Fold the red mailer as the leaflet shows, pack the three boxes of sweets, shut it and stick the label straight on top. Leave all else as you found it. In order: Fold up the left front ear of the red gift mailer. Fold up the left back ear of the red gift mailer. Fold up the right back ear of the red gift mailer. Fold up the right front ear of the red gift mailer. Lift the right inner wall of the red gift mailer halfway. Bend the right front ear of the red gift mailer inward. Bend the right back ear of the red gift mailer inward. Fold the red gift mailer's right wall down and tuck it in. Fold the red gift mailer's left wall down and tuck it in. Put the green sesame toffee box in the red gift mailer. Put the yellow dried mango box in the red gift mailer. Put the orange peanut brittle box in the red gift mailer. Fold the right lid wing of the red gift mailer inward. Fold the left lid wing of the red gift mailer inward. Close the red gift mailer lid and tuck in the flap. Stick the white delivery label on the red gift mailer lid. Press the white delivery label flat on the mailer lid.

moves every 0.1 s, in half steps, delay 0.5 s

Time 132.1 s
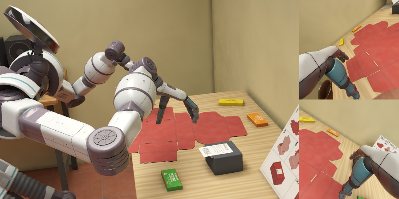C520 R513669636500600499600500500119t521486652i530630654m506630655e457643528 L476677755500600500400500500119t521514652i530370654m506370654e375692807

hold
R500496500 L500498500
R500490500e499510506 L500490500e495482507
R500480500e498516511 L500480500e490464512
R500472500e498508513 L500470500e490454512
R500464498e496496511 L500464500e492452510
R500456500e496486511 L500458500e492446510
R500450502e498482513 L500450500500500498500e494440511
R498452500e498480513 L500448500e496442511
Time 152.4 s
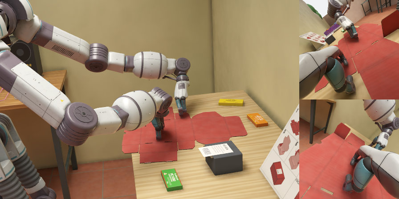C520 R493708684501600500503499600023t525527631i525588632m509554586e428638571 L524706740500599490502510599026t524474633i525410635m508446593e424629758

L505478491t501496498
L504480487t501495498
L501478484498502502500t500494497
L501478480
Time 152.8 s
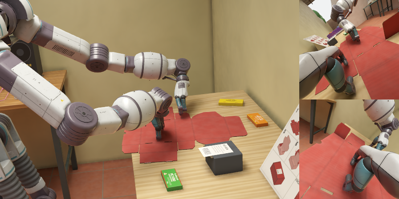C520 R493708684501600500503500600023t525527631i525588632m509554586e428637571 L524705738500598480502520598029t524477635i525410635m508446593e426628756

L501478473
L502480467t501495498
L502484463t501496499
L503490457t501497500
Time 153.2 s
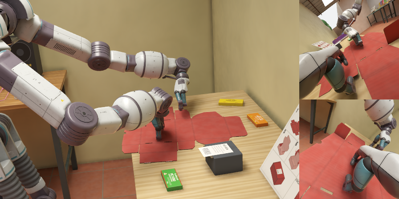C520 R494708684501600500503500600023t525527631i526588632m509554586e428637571 L525699738500595470502530595029t524477635i525410635m508446593e427626756

L503498447502500502500
L502508439506500501500t501500502e485522494
L501522437510500500500t500502503
L502534439513500502500t500505505
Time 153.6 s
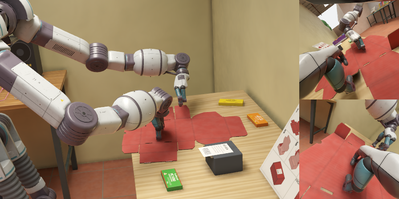C520 R494708684501600500503500600023t525527631i525588632m509554586e428637571 L524692734500595470502530595025t524473632i525410635m508446593e424629758

L500540443513500502500t500508506
L505526448512500500500t500505504
L502526455510500500500
L501534457t499503502
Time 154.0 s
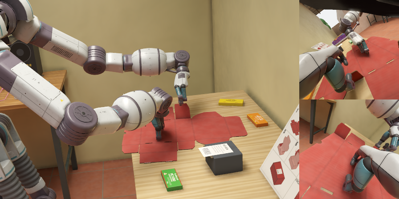C520 R494708684501600501503499600023t525527631i525588632m509554586e428637572 L524688724500596473502527596019t525467628i525410635m508446593e421632758

L502542465502500500500
L504544475
L503540483t500499499
L500534490
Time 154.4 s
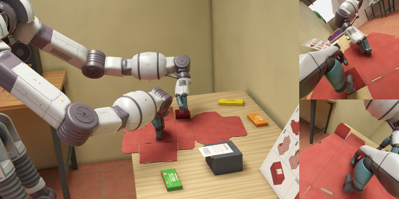C520 R494708684501600500503500600023t525527631i526588632m509554586e428638571 L524694712500599483502517599025t525473633i525410635m508446593e420636755

L501526496
Lt500499500
hold
R495526495 L500514498
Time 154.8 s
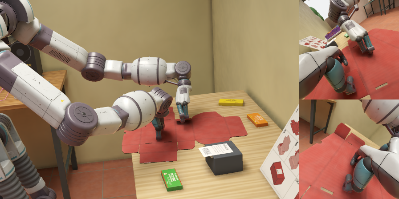C520 R494708684501600500503500600023t525527631i525588632m509554586e428637571 L524702705500599486502514599028t524476635i525410635m508446593e420638750

R491492483 L492484510502500502500t500500502
R484460466502498502500 L482454523508500501500
R469448440506500499500 L453450524512500500500
R450458423508500499500i500502501m500500507 L417474512512500500500t501500500e430514565
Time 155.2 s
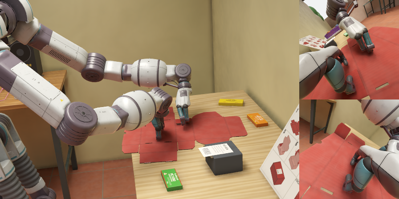C520 R494708684501600500503500600023t525527631i525588632m509554586e428637572 L524704704500599487502513599026t524474633i525410635m508446593e421638748

R436484412506500501500 L394512500511500502500
R440488411506500501500e446490400 L401522493509500503500
R442490413507500503500 L420540485t500500499
R442502413507498503500 L438560482
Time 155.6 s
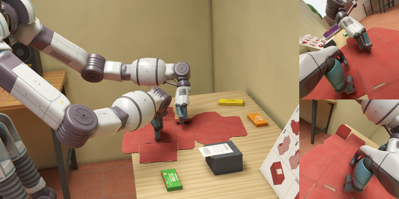C520 R492705681500600501502499600024t524527633i525588634m509554586e427637566 L522700707500600491502509600026t524474634i525410635m508446593e418640753

R442534425507498503500 L461556488
R447556440507500503500 L485536496
R466554467 L496528501
R488538492 L498528500
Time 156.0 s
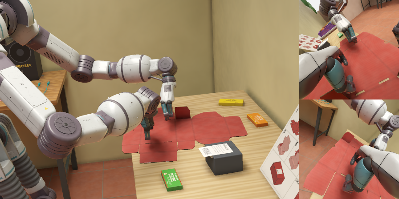C520 R480697664502600505503494600025t525527633i525590635m509554593e416635545 L504697708501600500502500600026t524474634i525410635m508446593e402644766

R499528504
R499528504 L496524503i499499502
R500518502
Rt499499501 Lt499500502i499499503
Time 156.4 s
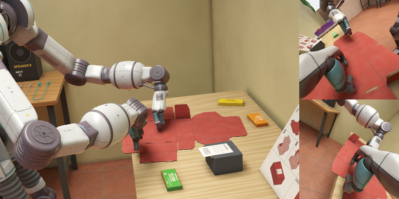C520 R469702648501599511502489599025t525527633i525590635m509554593e403635530 L495706706500600500502500600026t524474633i525410635m508446593e395648767

hold
Rt499498502i499500500
Li499498503
Rt499498503 L498524500
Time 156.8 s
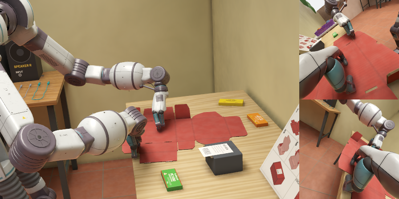C520 R467707647501599511503489599025t525527632i525590635m509554593e401637530 L495707705500600499502501600025t524474632i525410633m508446593e395648766

Li499498504
Rt500498503 Lt500501502
Rt500498503
hold
R501512504t500497503 Li499497504
R500510512t500497503
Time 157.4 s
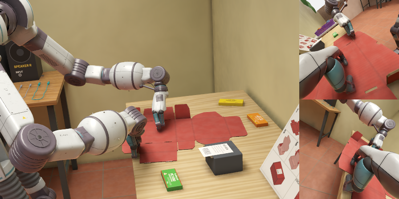C520 R467707647501599510503490599025t524527632i525590635m509554593e401637530 L495707706500600499501501600025t524473633i525410634m508446593e395648766

R499506520 Li499496504
R498508525t500498503
R499508520504500501500
R502502512516500499500t501500502 Li499495504
R503496504528500499500t501501501
R502492500531500501500
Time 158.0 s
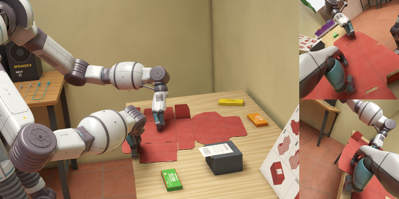C520 R467707648501600510503490600026t524525634i525590635m509554593e401637531 L495707705500600499502501600025t524474634i525411635m508446593e395648766

R502484500526500500500t501504499e471510487 Lt500501501i499494504
R503478506516500499500t501504498e486502490
R502476510t501505498e499496496
R503474516t501506497e506494501 Li499493504
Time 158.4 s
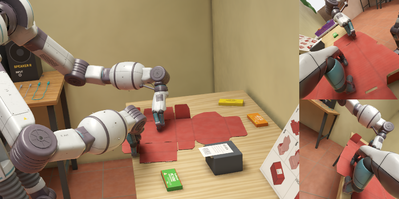C520 R466706652501599516502484599029t524523636i525590635m509554593e401638532 L495707705500600499502501600025t524474633i525411635m508446593e395648767

R502472522502500502500t500506497e509494503
R500472526t500507497 Li498493504
R502474526t499501499
R503476528t499498501
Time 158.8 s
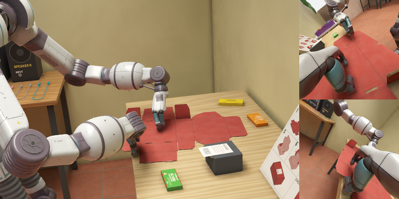C520 R466702652501595530502470595029t524522636i525590635m509554593e396640529 L495707705500600499502501600025t524474633i525411635m508446593e395648767

R502480534 Li498493504
R504488546496500501500
R504496556492500499500 Lt500501500
R502508559488500500500
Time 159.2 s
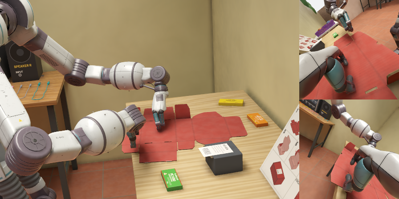C520 R466696656501595531502469595023t525529632i525590635m509554593e398638529 L495706706500600498502502600025t524474633i525410635m508446593e395648767

R502518557484500501500 Li498492503
R503520554484500501500 Li498492504
R503522550486500500500
R502528546490500500500 Lt500501501i498492504
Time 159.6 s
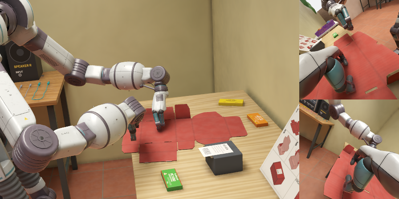C520 R467691664501596529502471596025t524526634i525590635m509554593e402638533 L495706706500600498502502600025t524474633i525411635m508446593e395648767

R501536542494500499500
R502540534
R502540526
R501538516500500500500
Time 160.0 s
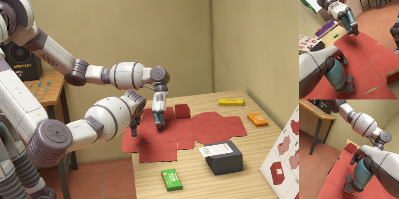C520 R467695676501598518502482598026t524526634i525590635m509554593e410640544 L495707706500600498502502600025t524474633i525410634m508446593e395648767

R502532510 Lt500501502i498492505
R503520504 Li498491505
hold
hold
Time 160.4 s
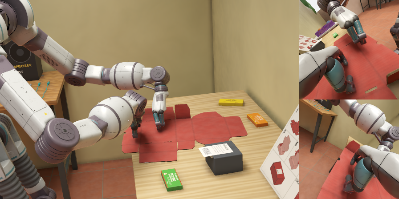C520 R467702684501599514502486599026t524526634i525590635m509554593e414643553 L495707706500600498502502600025t524474633i525410634m508446593e395648767

R502502498t500499501
R501466484496500501500e515478479 Lt501502501
R504426465490500502500t501499501
R508400454
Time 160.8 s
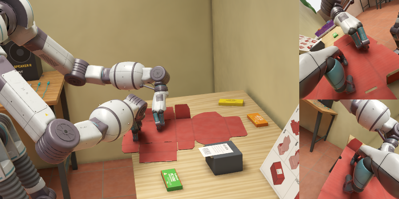C520 R467706685501599514502486599025t524527633i525590635m509554593e413645556 L495707706500600499502501600025t524473633i525410635m508446593e395648767

R514406451
R543432446
R573460443 Lt501503501
R594482445
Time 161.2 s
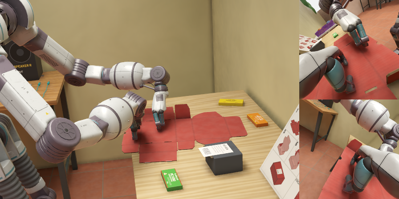C520 R467701683501599511502489599026t524526634i525590635m509554593e414643554 L495707706500600498502502600025t524473633i525410635m508446593e395648767

R601496448
R601508450498500500500
R599518450 Li498490505
R597528451
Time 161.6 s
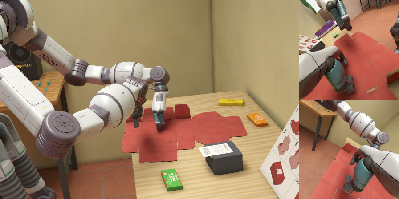C520 R473684672501600510502490600026t524526634i525590635m509554593e418634545 L495707706500600498502502600025t524473633i525410635m508446593e395648767

R595538453e525492528
R594544455e526492534 Lt500502501
R590546458e526494542
R566568470502500498500e516510546
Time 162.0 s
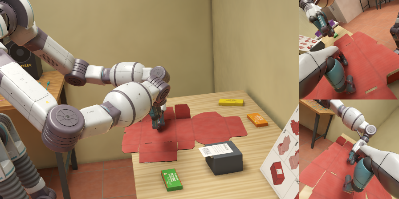C520 R493683660500600509502491600026t524526634i525590635m509554593e422629545 L495707706500600498502502600026t524474633i525410635m508446593e395648767

R538588485
R516574497500502500500
R507540503 Li498489505
R503524504
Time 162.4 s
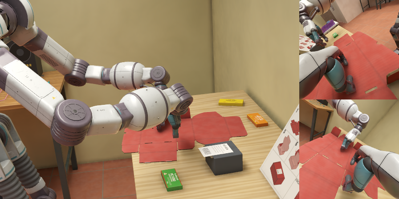C520 R513691649500600510502490600026t524526634i525590635m509554593e428627552 L495707706500600498502502600026t524474633i525410635m508446593e395648767

R500526502
R501518504
Rt499500500
hold
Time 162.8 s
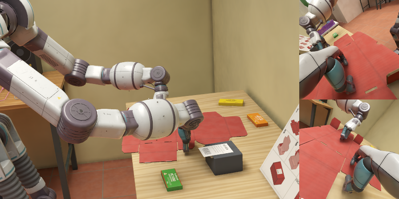C520 R521705647499599511502489599026t524526634i525590635m509554593e430631561 L495707706500600498502502600026t524474633i525410635m508446593e395648767

hold
hold
hold
hold
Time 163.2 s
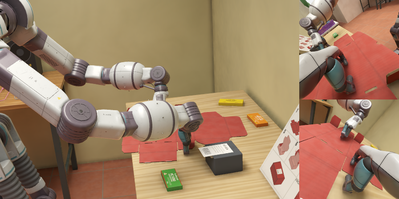C520 R521707647500599510503490599025t525526633i525590635m509554593e430631563 L495707706500600498502502600026t524474633i525410635m508446593e395648767

R502508510502500500500t500499502
R503504518
R504504522
R503506520504500501500
R502500510516500501500
R501494506526500500500
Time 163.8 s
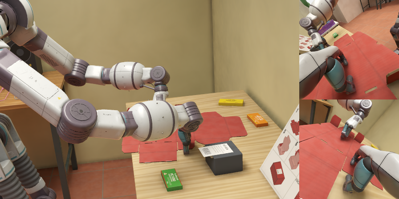C520 R521707647500600510503490599025t524527632i525590635m509554593e430631563 L495707706500600498502502600026t524474633i525410635m508446593e395648767

R501488504528500499500
R501482504526500500500t499502499 Lt500501501
R501478508516500501500t499503498 Li497488505
R500478514506500501500e501494496
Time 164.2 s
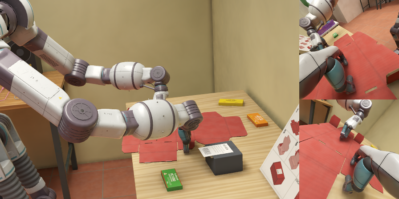C520 R521707649501599511503489599027t525525634i525590635m509554593e430632564 L495707706500600498502502600026t524474633i525410635m508446593e395648767

R501474520t499504498e505488495
R502474522t500504498e506492499 Li498489505
R500478526t500505498e507496503 Lt500501501
R500480533
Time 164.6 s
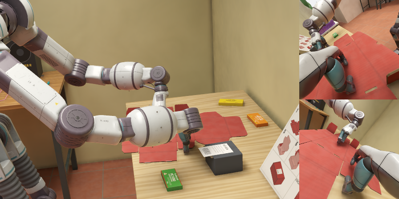C520 R521703650502596529503471596028t525524635i525590635m509554593e426636563 L495707706500600498502502600026t524474633i525410635m508446593e395648767

R501482538t500504499
R500488545
R502496557498498502500 Li498490505
R501506565494498501500
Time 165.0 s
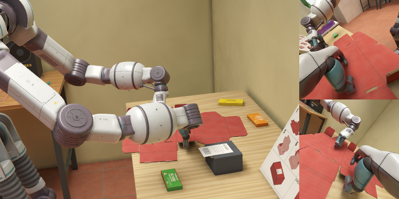C520 R521697652502595531503469595027t524525634i525590635m509554593e427634561 L495706706500600498502502600026t524474633i525409635m508446593e395648767

R502522569488500500500t500499503 Lt500501500
R501534563484500503500t500496505
R502538559484500503500t501493505e525490549
R505522554488500500500t501495504e524484543
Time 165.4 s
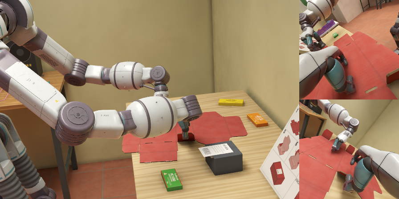C520 R521691657502595530503469595023t523528630i525590635m509554593e428633562 L495706706500600498502502600026t524474634i525409635m508446593e395648767

R502526548490500500500e514492544
R500534545494500499500e506502548
R502540536t500499500e501508542 Li498491505
R502542526
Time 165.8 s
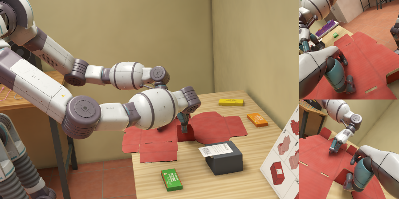C520 R521693670501598522503478597022t523530632i525590635m509554593e433631571 L495707706500600498502502600026t524474633i525409635m508446593e395648767

R501542516t500500499
R502534510t500501499
R501526506
hold
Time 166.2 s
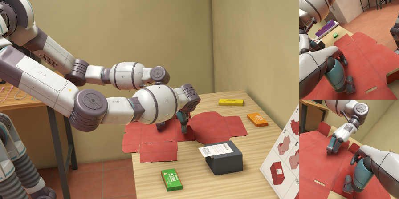C520 R522699680501599515503485599027t524525635i525590635m509554593e437629581 L495706706500600498502502600026t524474633i525409635m508446593e395648767

Rt499500501 Lt500499501
R500516502500500502500
R500480488496500501500t499500502 Lt500499500
R501440471494500501500
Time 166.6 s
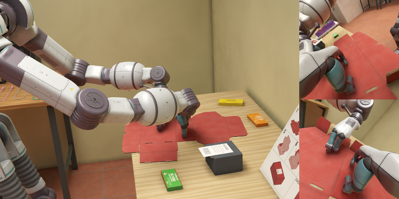C520 R522704684501599514503486599027t525525633i525590635m509554593e437631587 L495706706500600498502502600027t524474633i525409635m508446593e395648767

R503406459496500501500e512464431
R496404452e507464426
R469430449e487482415 Li498492504
R440456447t500500499e470498406
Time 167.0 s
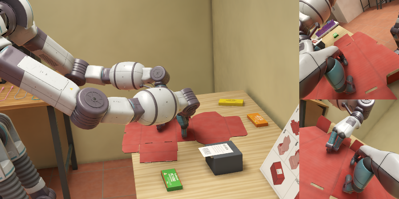C520 R522705683501599513503487599026t524526632i525590635m509554593e437630587 L495706706500600498502502600026t524474634i525410635m508446593e395648766

R418480449e457508404
R410494451e451510407
R406504451 Li498493505
R407508453
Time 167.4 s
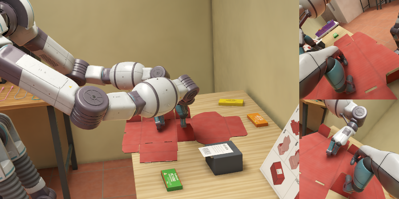C520 R521688676501600509503491600026t524526634i525590635m509554593e439625574 L495706706500600498502502600026t524474633i525409635m508446593e395648767

R407516455504498501500
R407526455507498503500
R407534455507500503500
R409536457507500503500e430508433
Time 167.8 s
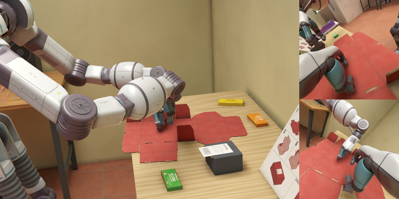C520 R504682665502600509504491600026t524526633i525590635m509554593e430625554 L495707706500600498502502600026t524474633i525409635m508446593e395648767

R412540460509500503500e430504437 Li498492504
R417546464511500502500
R435570477514498502500
R460584491518498501500
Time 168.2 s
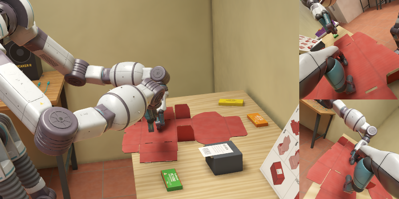C520 R484684656502599511503489599026t524526633i525590635m509554593e416628537 L495706706500600498502502600026t524474633i525410635m508446593e395648767

R482560499513500502500
R496524501
hold
hold
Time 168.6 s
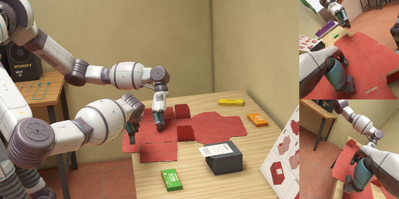C520 R464692648502598517504483598026t524526633i525590635m509554593e400630523 L495707706500600498502502600026t524474633i525409635m508446593e395648767

hold
Lt500501501i498493505
hold
hold
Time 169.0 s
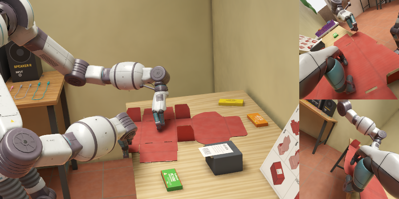C520 R458703647502597526503474596026t524526633i525590635m509554593e392635522 L495707706500600498502502600026t524474633i525409635m508446593e395648767

hold
hold
R504504501
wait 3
R503522506508500501500
R502538512514500500500 Li498492504
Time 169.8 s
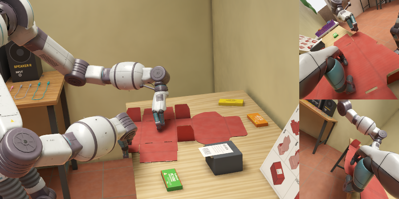C520 R458704647501597526503474597026t524526633i525590635m509554593e392636522 L495706706500600498502502600026t524474633i525410635m508446593e395648767

R500534522512500500500
R501510532
R502494524
R502482510
R503476504498500500500t501501500
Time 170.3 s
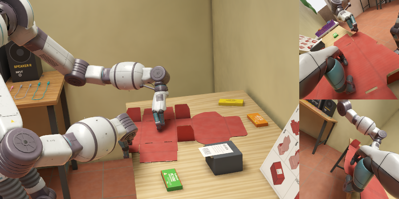C520 R458705648501596528503472596026t524526633i525590635m509554593e392637523 L495706706500600498502502600026t524474633i525410635m508446593e395648767

R503476504496498501500e517482493
R503476504
R503474506
R502474510
